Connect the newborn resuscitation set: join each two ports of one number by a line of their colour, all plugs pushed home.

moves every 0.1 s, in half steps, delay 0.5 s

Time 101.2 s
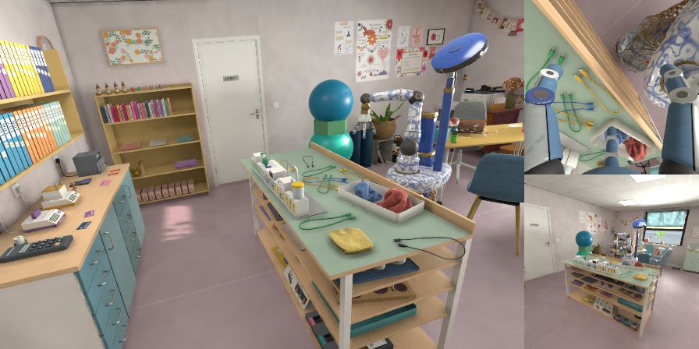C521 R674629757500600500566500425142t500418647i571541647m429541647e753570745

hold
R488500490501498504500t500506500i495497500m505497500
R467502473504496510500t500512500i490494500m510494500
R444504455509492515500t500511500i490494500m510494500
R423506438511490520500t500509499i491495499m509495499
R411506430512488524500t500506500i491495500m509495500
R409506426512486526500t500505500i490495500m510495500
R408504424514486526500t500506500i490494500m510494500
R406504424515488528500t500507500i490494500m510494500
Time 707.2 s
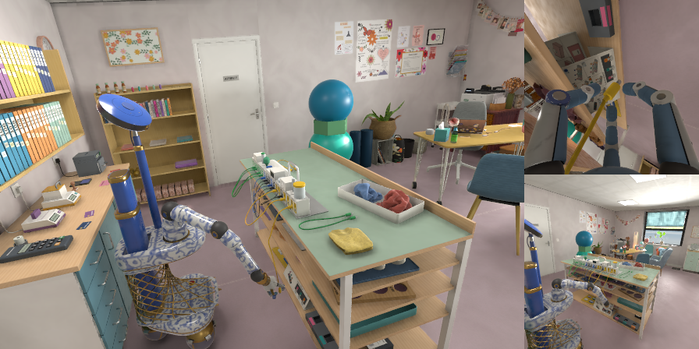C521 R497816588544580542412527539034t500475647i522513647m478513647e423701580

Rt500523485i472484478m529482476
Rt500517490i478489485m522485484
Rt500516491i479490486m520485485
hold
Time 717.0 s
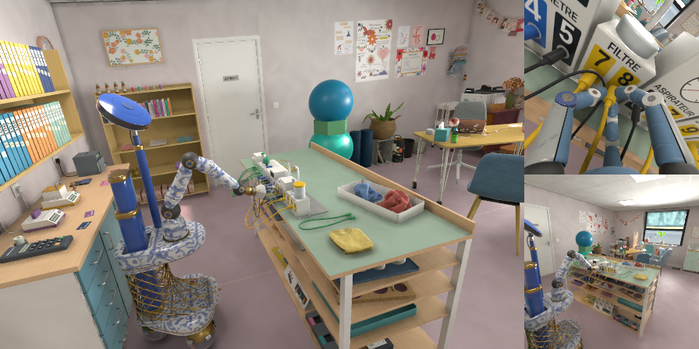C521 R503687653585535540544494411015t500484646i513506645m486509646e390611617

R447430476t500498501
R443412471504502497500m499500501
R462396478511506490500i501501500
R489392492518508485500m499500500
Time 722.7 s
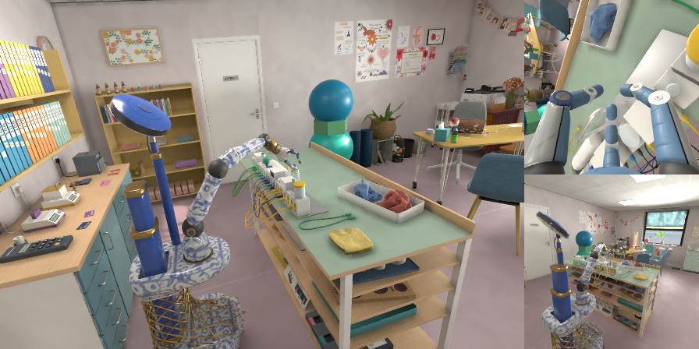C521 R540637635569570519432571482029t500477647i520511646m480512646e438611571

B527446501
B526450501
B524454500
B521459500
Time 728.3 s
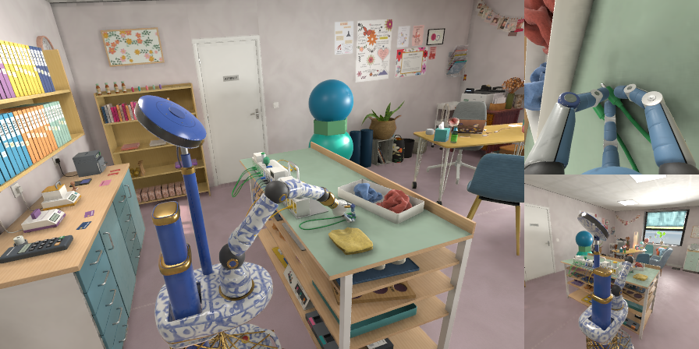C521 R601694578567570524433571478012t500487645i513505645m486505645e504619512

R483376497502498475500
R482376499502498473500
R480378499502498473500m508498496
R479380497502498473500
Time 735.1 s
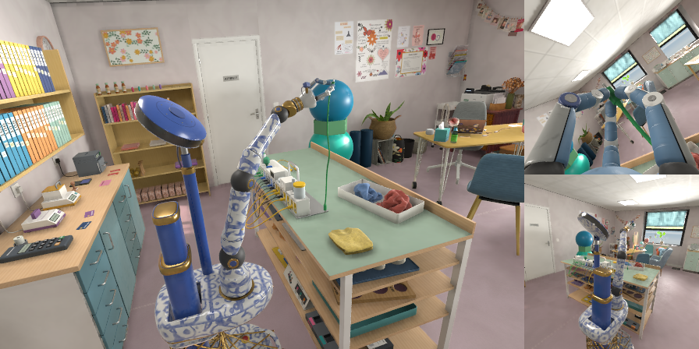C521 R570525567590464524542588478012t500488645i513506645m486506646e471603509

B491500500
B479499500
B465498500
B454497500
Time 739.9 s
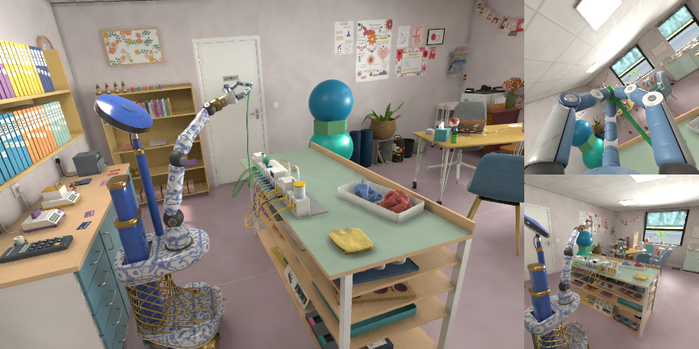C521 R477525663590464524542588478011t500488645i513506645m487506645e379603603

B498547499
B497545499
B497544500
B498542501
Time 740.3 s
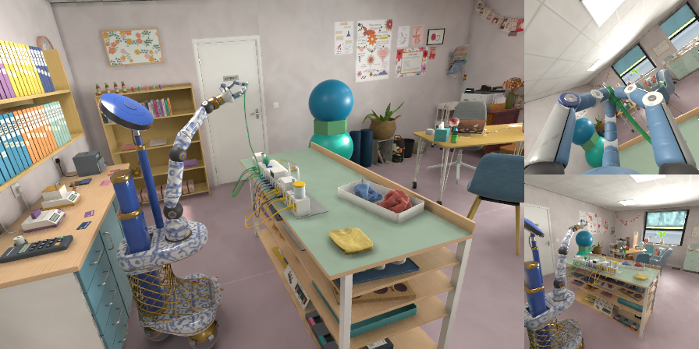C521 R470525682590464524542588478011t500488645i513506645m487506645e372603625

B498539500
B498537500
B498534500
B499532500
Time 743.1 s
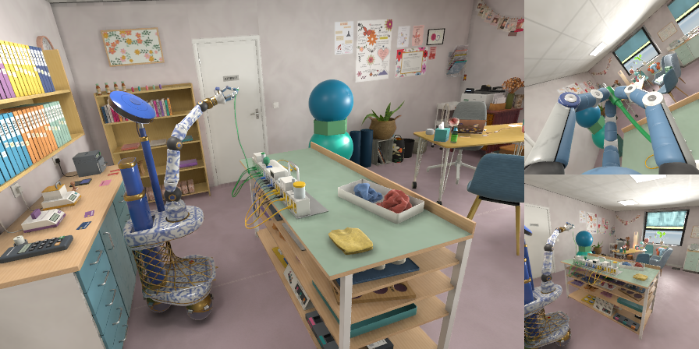C521 R448539754592475531534590473011t500488645i513506645m487506645e350602683

R488610561494492527500
R486610563494494527500
R486608563494496527500
R488610561494496527500
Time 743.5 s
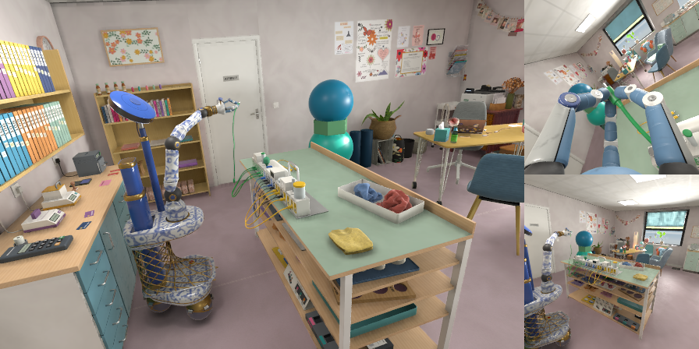C521 R445564768593495536517593468011t500488645i513506645m487506645e347601683

R491610558494498527500
R496608549492502526500
R502610536492506526500
R509608519492510524500
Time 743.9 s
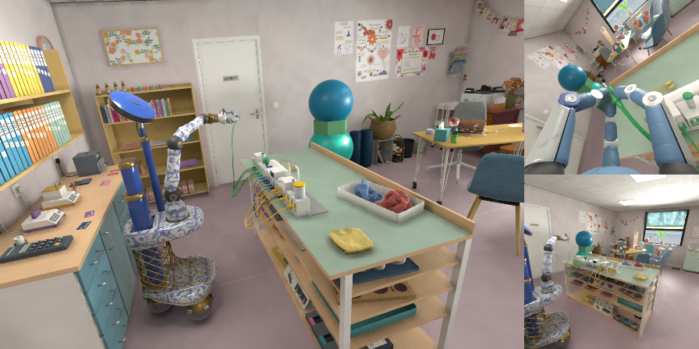C521 R442589781590515540501593464011t500488645i513506645m487506645e349602686

R515608508491512522500
R516610501491512522500
R518610499491514522500
R516608499491514520500
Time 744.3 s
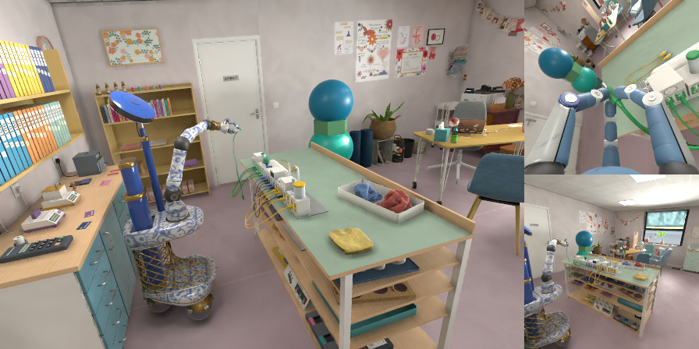C521 R440613793586534538482590460011t500488645i513506645m487506645e358605693

R516608499489514518500
R516608497489516518500
R516610499491516518500
R514608498492514513500
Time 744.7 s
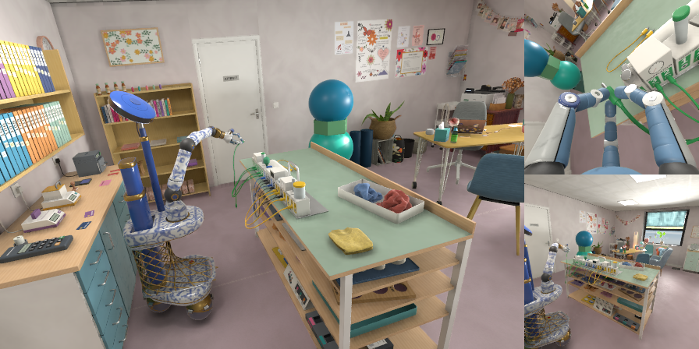C521 R443638794582550528464583457011t500488645i513506645m487506645e365610699

R510602498493512509500
R508582499495508507500
R506556499497504505500
R504528497
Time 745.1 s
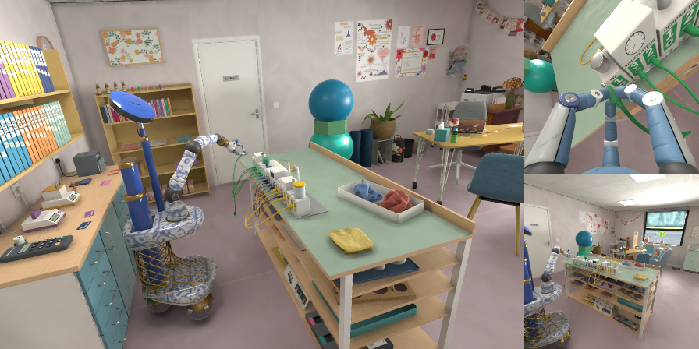C521 R446660793577561517450575456011t500488645i513506645m487506645e372617707

hold
hold
hold
hold
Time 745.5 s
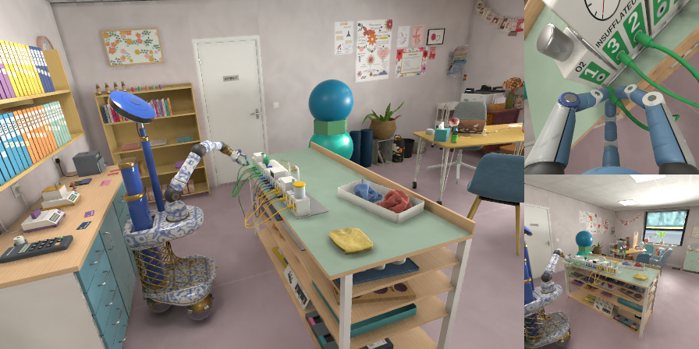C521 R449683793573568506440568458011t500488645i513506645m487506645e378624713

hold
hold
hold
hold
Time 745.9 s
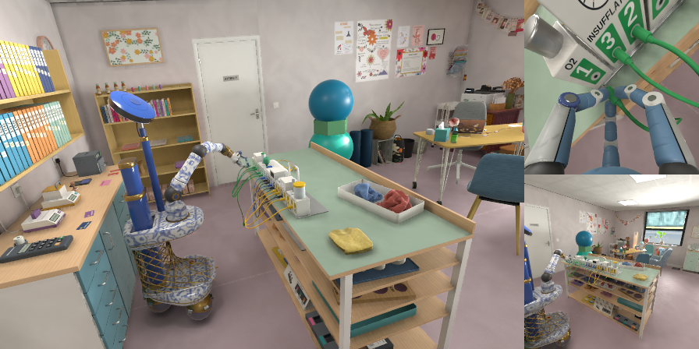C521 R449685793573568506440568458011t500488645i513506645m487506645e379625714

hold
hold
hold
hold
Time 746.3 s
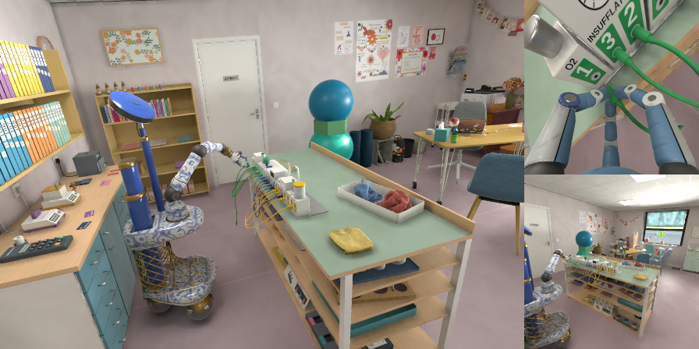C521 R449685793573568506440568458011t500488645i513506645m487506645e379625714

hold
hold
hold
hold
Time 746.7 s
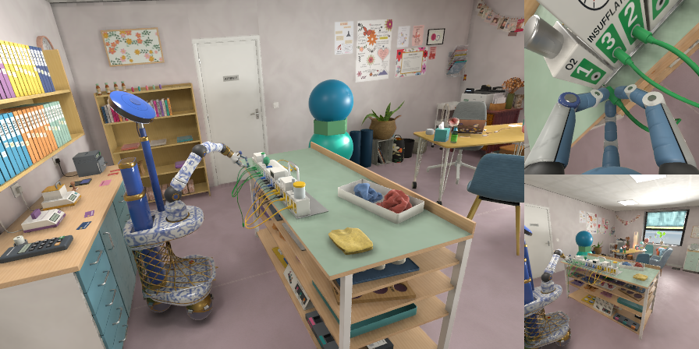C521 R449685793573568506440568458011t500488645i513506645m487506645e379625714

hold
hold
R513498506499502506500t500503499i487496493m514496493
R526498512496504513500t500505498i485495492m516496492
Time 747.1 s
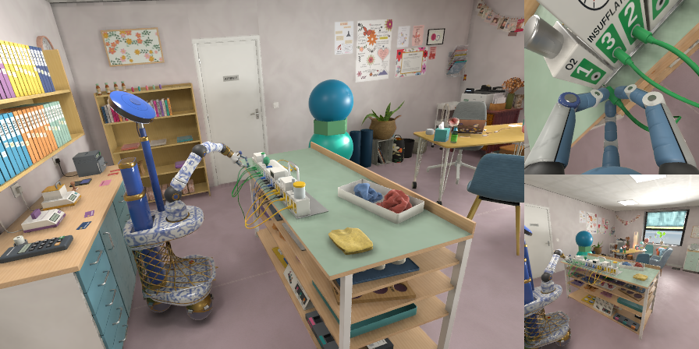C521 R449685793573568506440568458011t500488645i513506645m487506645e379625714

R526500510
R517500505
R511498502503498495500m516495492
R509500503507496491500
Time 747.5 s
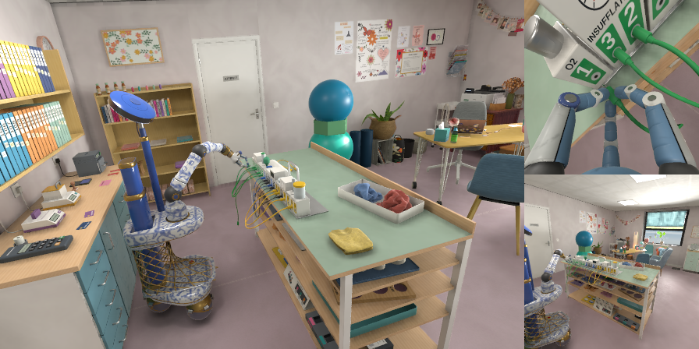C521 R449685793573568506440568458011t500488645i513506645m487506645e379625714

R508498499519498493500
R510498496532498497500i485495492
R510498496536498500500t500503499
R510498496535498502500t500502499m515495492
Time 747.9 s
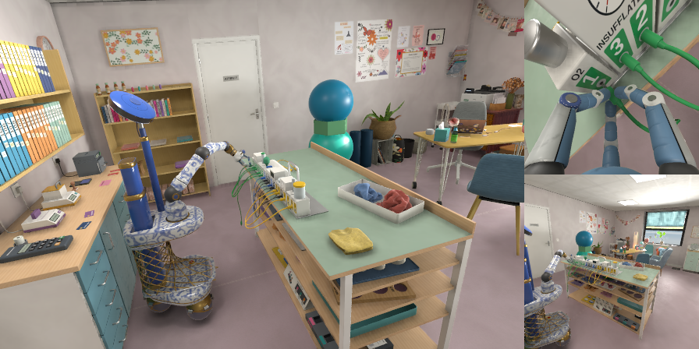C521 R454685795569572503435564458010t500489644i513506645m487506645e382631718

R508498497523498502500
hold
R502500502m516495492
Rm516495491
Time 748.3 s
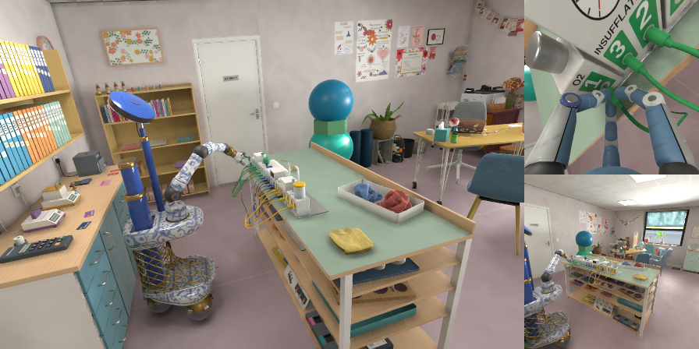C521 R456685795572567516439573468010t500490644i513507645m487506645e381627713

Rt500501500i485495492
R502498500
hold
hold
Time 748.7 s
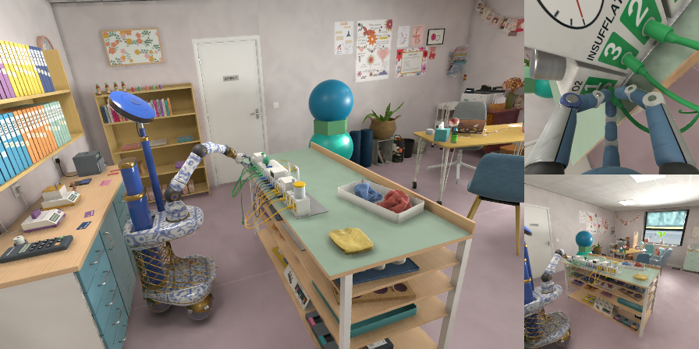C521 R456685795571566526438576478009t500491644i513506645m487506645e381623707

Rm516496491
hold
Rm516496492
Ri489497495m511497495
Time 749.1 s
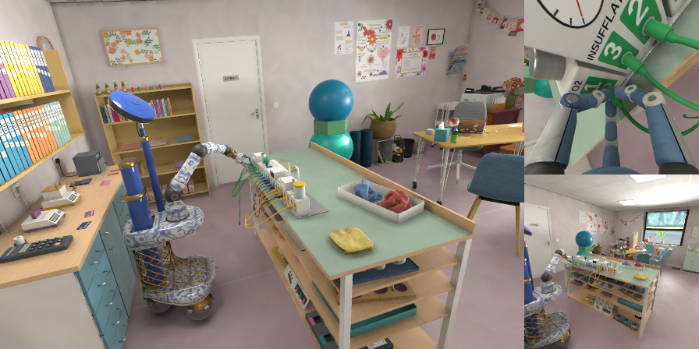C521 R456685795571566526438575478009t500490644i513506645m487506645e381623707

R502500500502500498500t500501500i497499499m503499499
R500500500503502493500t500499500i501500500m499500500
R500500498503502491500t500498500i501500500m499500500
R498500498504502489500t500497500i501500499m499501499
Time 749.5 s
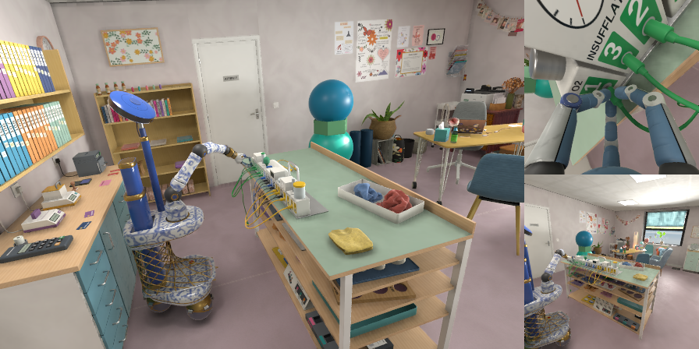C521 R456685795571566526438575478009t500491644i513506645m487506645e381623707

R496502499506502487500t500497500i502501499m499501499
R496506499504502485500t500493501i504503500m496503500
R493510497504502485500t500492501i505504501
R491510497506502485500t500500502i499501502m501500501
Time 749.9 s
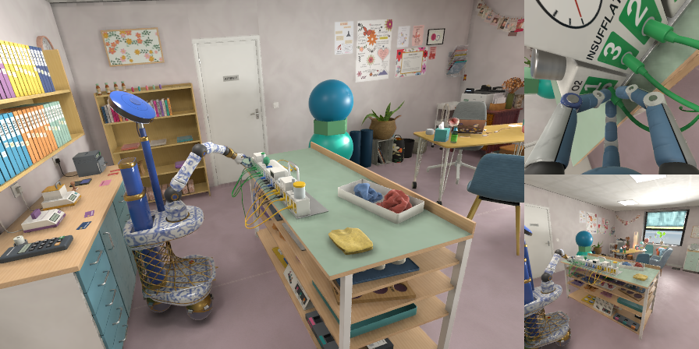C521 R456685795573563526440578479012t500490644i514507646m485507646e381622707

R495506497504502487500t500502501i498500501m503499501
R498504500504502489500t500503501i497498501
Rt500504500i496498500m504498500
R498500500t500504500i496497500m505498500
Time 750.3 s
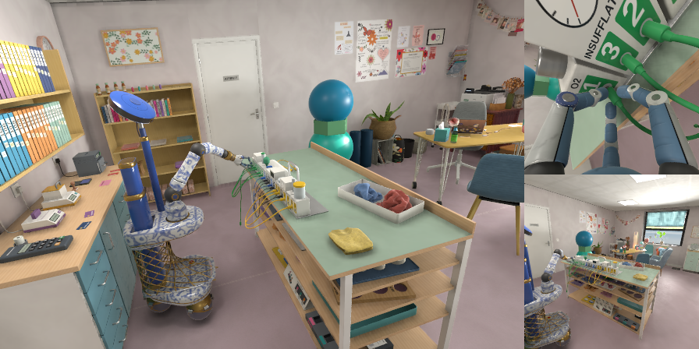C521 R456686794579555527448584483020t500484645i517509645m483509645e378621708

Rt500499500i495497500m505498500
R500500500t500501499i499500499m501500499
R502496500497500509500t500512494i486492492m514492492
R504494501494500515500t500523488i475486482m525486482
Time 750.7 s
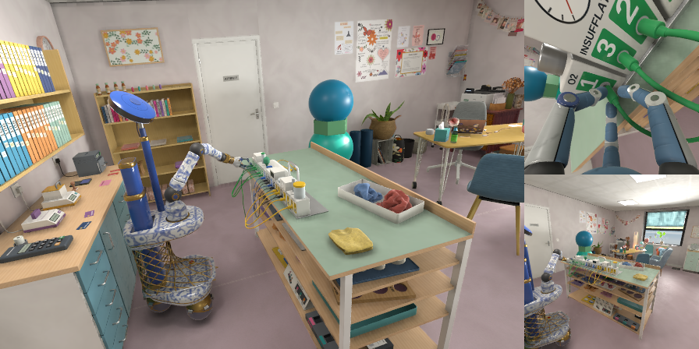C521 R455687794584546527456589486018t500485647i516509647m484508647e376621710

Rt500527483i468482474m532482473
R502498500
Rt500520487i472484478m529483477
Rt500517490i475486482m526485481
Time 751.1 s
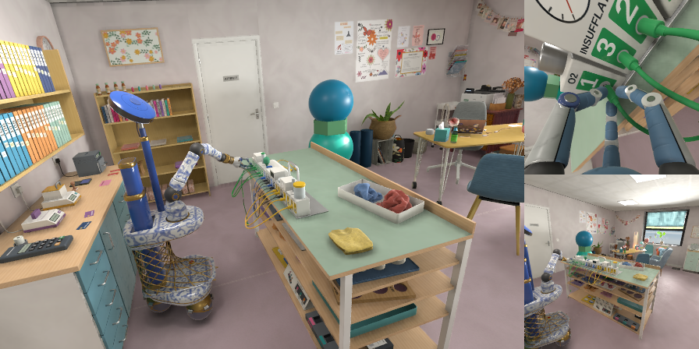C521 R455687794584546527456589487015t500485647i514508647m486508647e376621710

Rt500515491i477488484m524486483
hold
hold
hold
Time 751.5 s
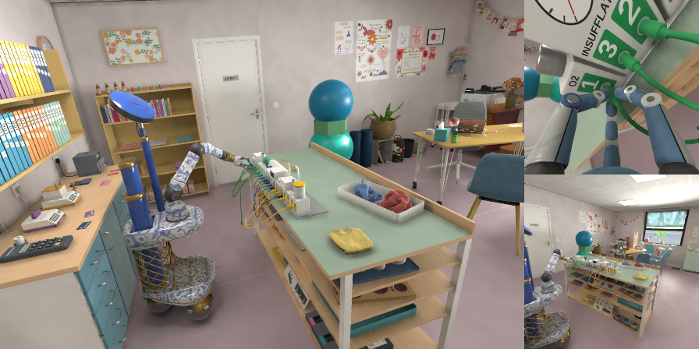C521 R456686794581552526450585484009t500490645i512507646m487507646e377621709

hold
hold
hold
R506498499525500514500
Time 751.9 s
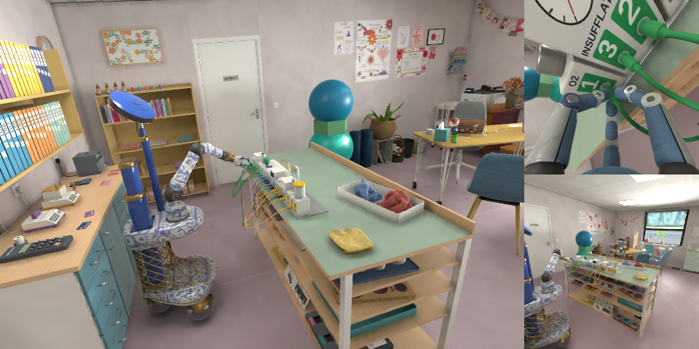C521 R456686794581552526450585484010t500490645i512507646m487507646e377621709

R510496498547502525500
R512496498546502523500t500516491i475487483m526485482
R514500500531500515500t500519489i472486479m529484478
R513498504490498500500t500521487i470484476m531482475
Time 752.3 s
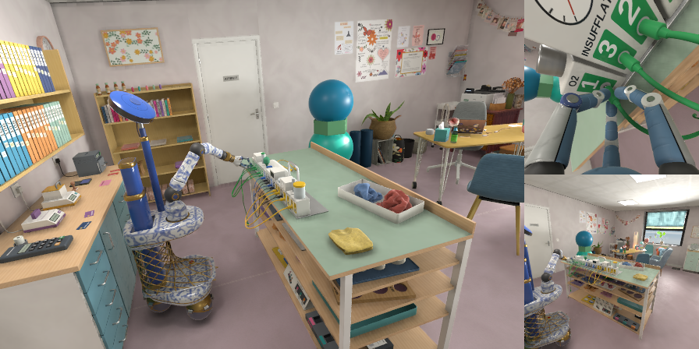C521 R456686794581552526450585484010t500490645i512507646m487507646e377621709

R511498508449498486500i469482474m532481472e512524535
R510500511428496481500
R510500509426494482500i470482475m533481472
R509502507436496482500
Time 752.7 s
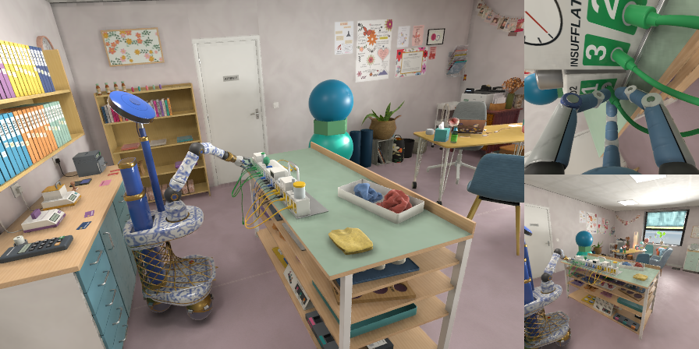C521 R456686794575554539440580506010t500490645i512507646m487507646e378619704

R511502506457498487500m533482474
R512502502504500497500
R513504496550504508500
R513504492573504514500t500519488i469480474m533482473
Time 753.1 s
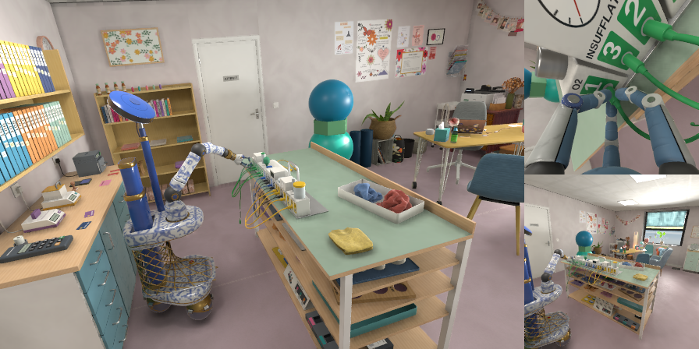C521 R457685795577558525444581482009t500491644i511509645m487507646e379622709

R511504492575504514500
R511504494561502514500
R510504496538500512500
R508502501494500499500i468482474m533481472
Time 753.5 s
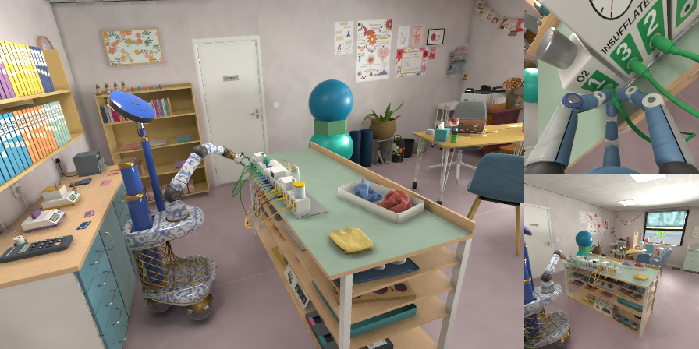C521 R457686795581557515450579465009t500492644i511509646m487508646e379627715

R505500505458500489500
R505500505454498489500
R505500503469498495500
R505500503484500499500t500519489m533482473
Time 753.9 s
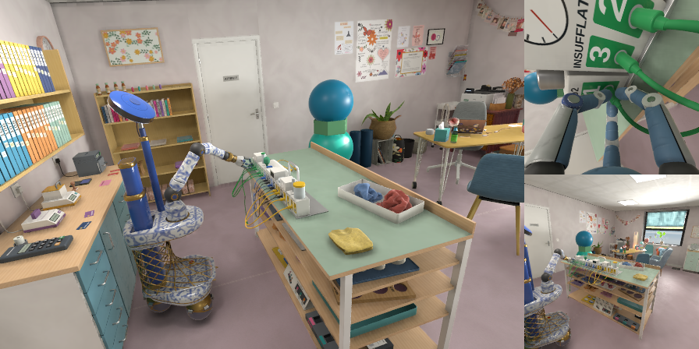C521 R458686795577552538442582504009t500492644i512508646m487508646e379620705

hold
Rm534482472
hold
hold
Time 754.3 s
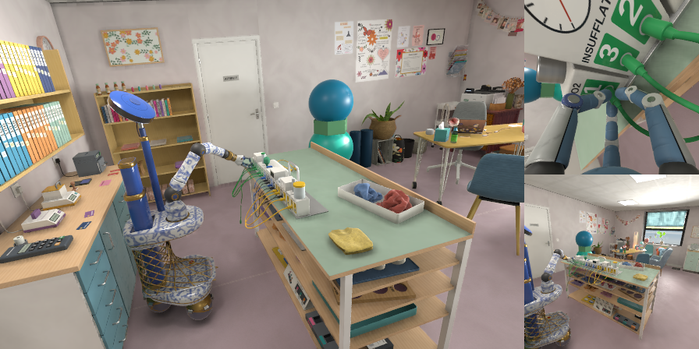C521 R458686795578556528446583487009t500492644i512508646m487508646e379621708

hold
hold
hold
hold
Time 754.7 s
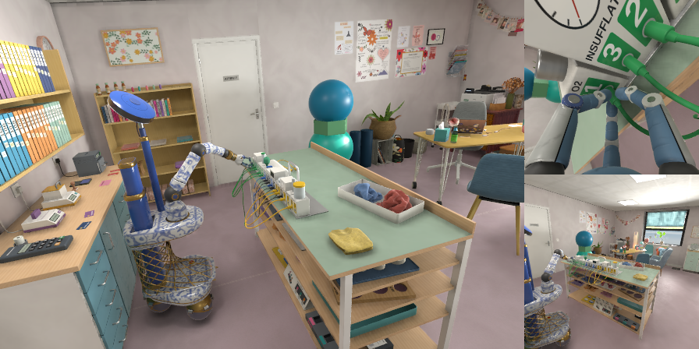C521 R458686795578557526446582483009t500491645i512508646m487508646e379622710

hold
hold
hold
Rt499518489i468483473m534483472
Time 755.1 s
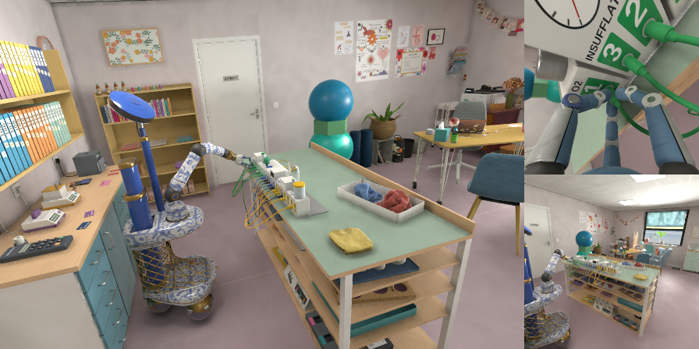C521 R458686795578557526446582483009t500491645i512508646m487508646e379622710

hold
hold
hold
hold
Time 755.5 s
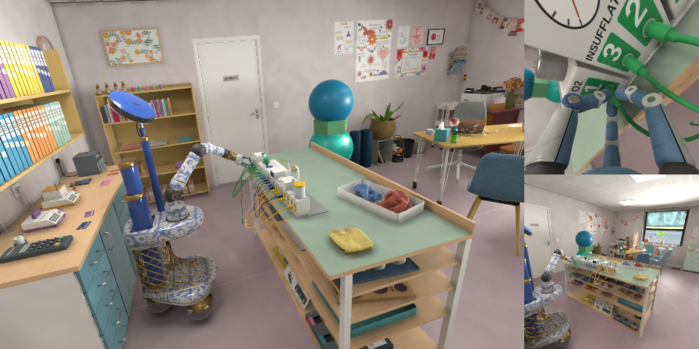C521 R458686795578557526446582483009t500491645i512508646m487508646e379622710

hold
hold
hold
hold
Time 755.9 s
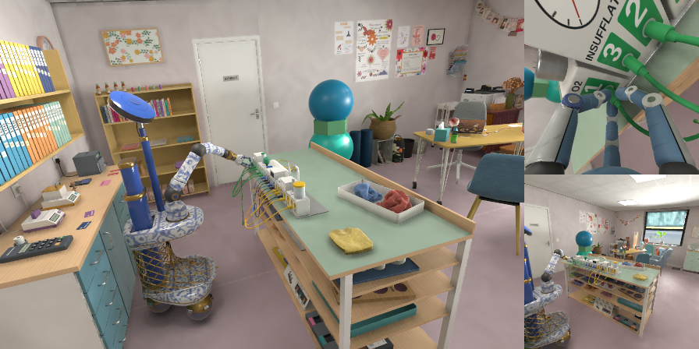C521 R458686795578557526446582483009t500491645i512508646m488508646e379622710

hold
R502502500t499515491i471485478m530485477
R500502498t500506497i486493493m514493493
R498502498t500499500i500500501m501500500
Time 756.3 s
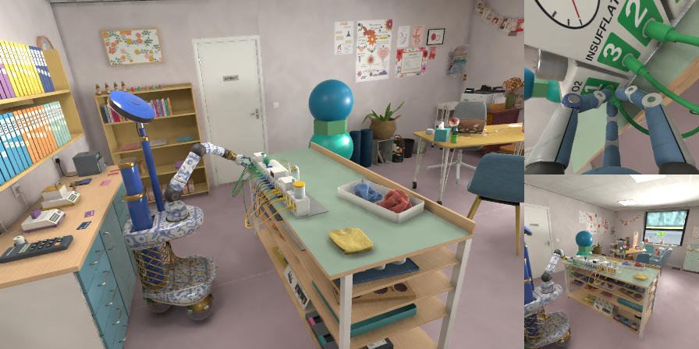C521 R458686795578557526446582483009t500491645i512508646m488508646e379622710

R498500498i501501500m500501500
R496500499500500500500t500499499i501501499m499501499
R491498497t500499499i501501499m499501499
R483492495t500496499i503502499m498502499
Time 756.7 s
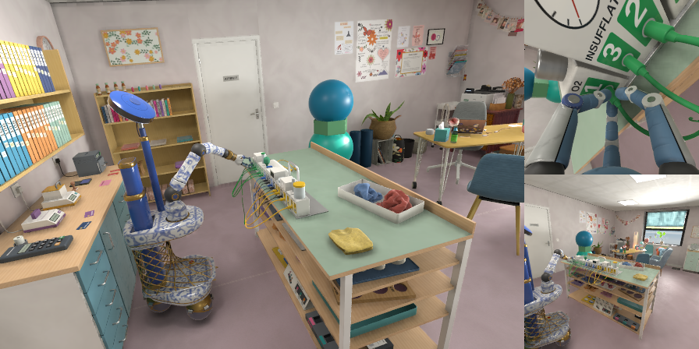C521 R458686795578556526446583483009t500491645i512508646m487508646e379622710

R476484492t500495501i503502500
R465474487t500489501i508504500m494504500
R451466488498498500500t500486502i511506501m490506501
R428468504492490499500t500488501i508504501m492504501
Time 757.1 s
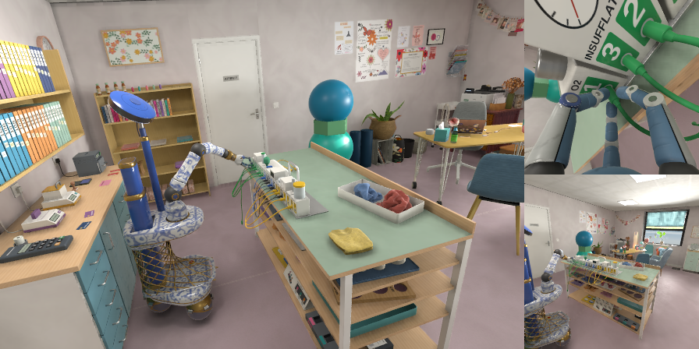C521 R457686795579556526446583483015t500488645i514509646m485509647e378622709

R409476525482482499500
R398486545476474500500
R396496556474470500500i501500500
R396508558476472502500
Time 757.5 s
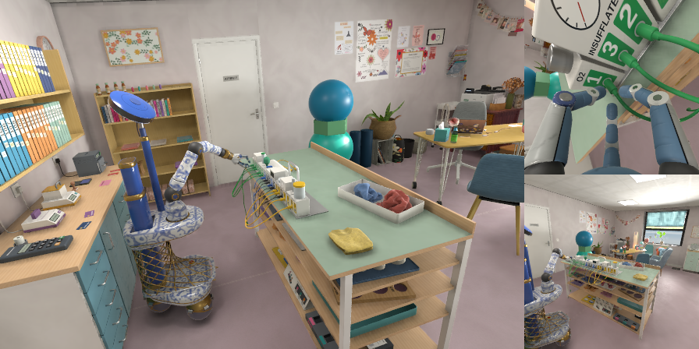C521 R452683793579556526446583483024t500482645i518511646m482511646e375618707

R398524555481478507500
R412554543488484512500
R434586529494490515500
R459606511499494518500
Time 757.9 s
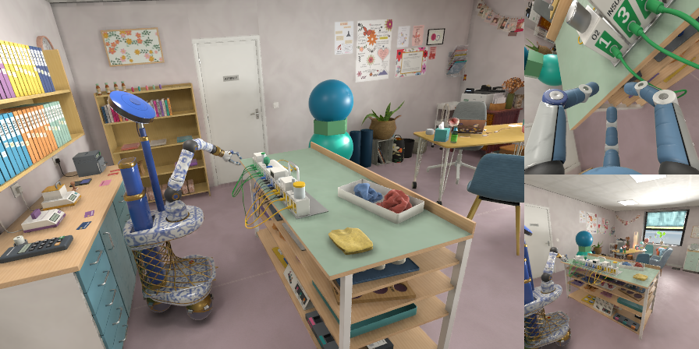C521 R430677799575559530452579463043t500470646i525515647m475515647e367613706

R479616497501494520500
R496620488501496520500e539532514
R503622483503498520500e545536513
R509622480506500521500e544538509
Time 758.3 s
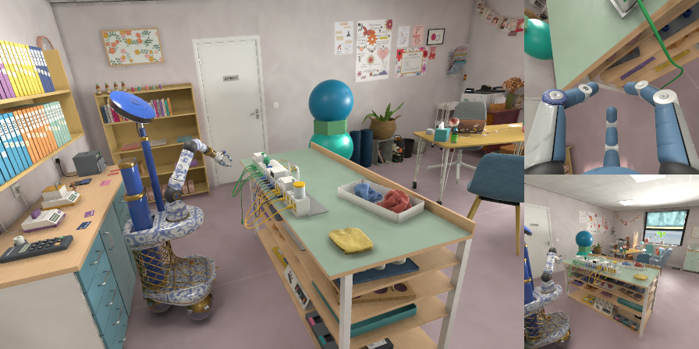C521 R410686810566567533454571447043t500470646i526515647m475515647e365616712

R513618478506500523500
R518618473508502525500
R519616470510504525500
R525614467512506524500
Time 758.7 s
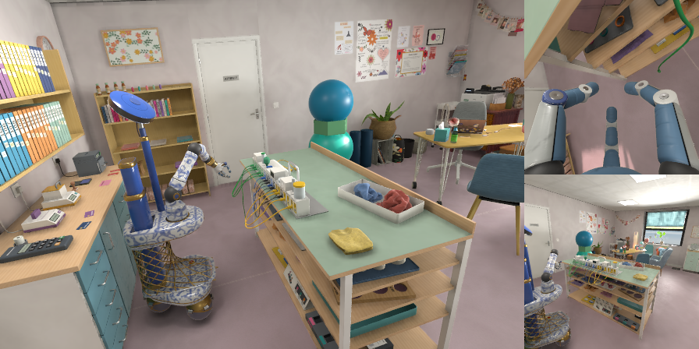C521 R405712810555576535446564446044t500470646i526515647m475515647e371622717

R530614463514508524500
R536612458516512524500
R541610455516514524500e593596448
R547606454516516524500
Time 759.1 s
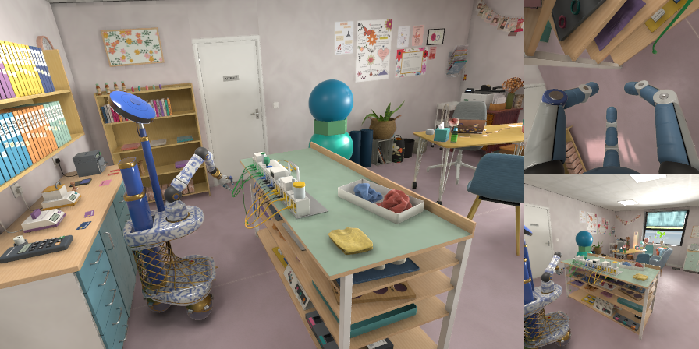C521 R408738804541582539434557450044t500470646i526515647m475515647e381632720

R549602451518518521500
R551600451517520517500
R553600451519522515500
R551598451517522515500
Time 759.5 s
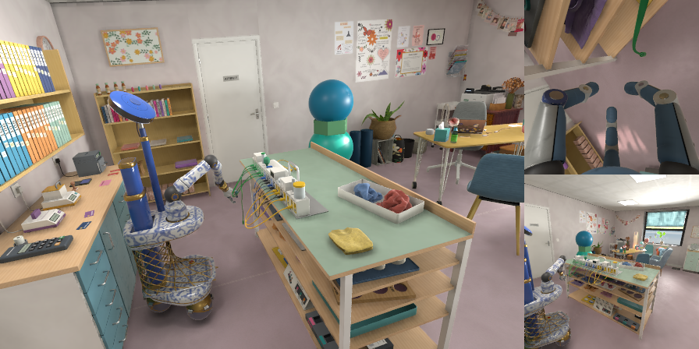C521 R414763797529584545421548462044t500470646i526515647m474515647e395646718

R549592453517520515500
R538574461514516510500
R528550473509512507500
R516524487
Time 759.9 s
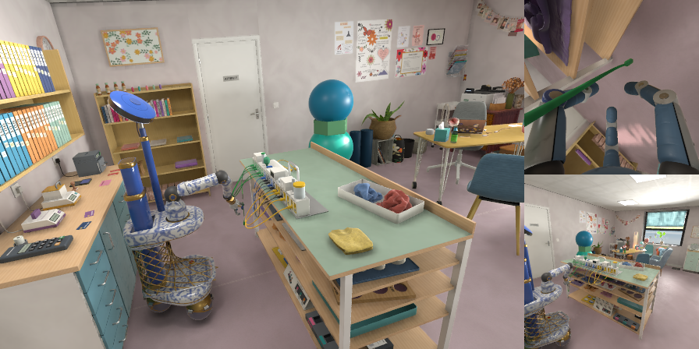C521 R425785787523582552410539479044t500470646i526515647m474515647e412671703

R505508495
hold
hold
hold
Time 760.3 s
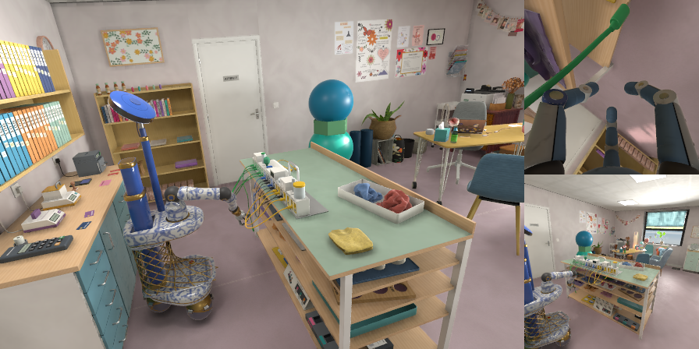C521 R434803778523578558405531496044t500470646i526515647m474515647e417696686

hold
hold
hold
hold
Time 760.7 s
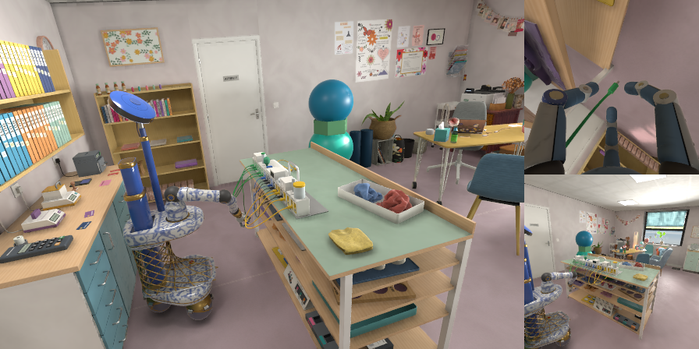C521 R436805777523578558405530498044t500470646i526515647m474515647e416700684

hold
hold
hold
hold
